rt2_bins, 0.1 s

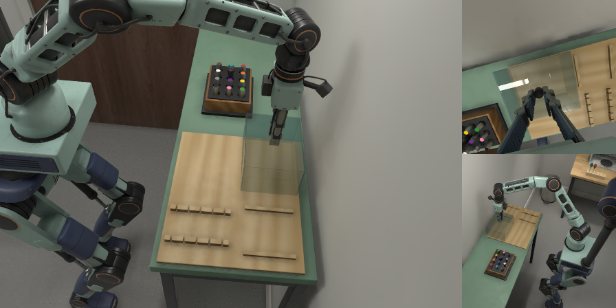R 606 0 135, 0 0 -100, -1 -100 0, 21. Camera 482 -634 779, 2 65 -76, 100 5 7

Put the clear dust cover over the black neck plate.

0 127 130 136 128 128 128 255
